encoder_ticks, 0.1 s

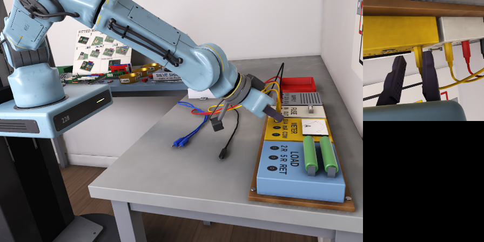R joints 36 70 46 83 -22 5 -41, 774 -44 62, 66 38 -65, -50 86 -1, 25. Torso joints 540. Base. Camera 814 -680 296, -35 87 -35, 94 33 -12
2463,2842,2568,2989,1803,2100,1583,25,540,0,0,2048

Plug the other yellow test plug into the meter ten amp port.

2466,2768,2529,3053,1803,2124,1591,25,540,0,0,2048
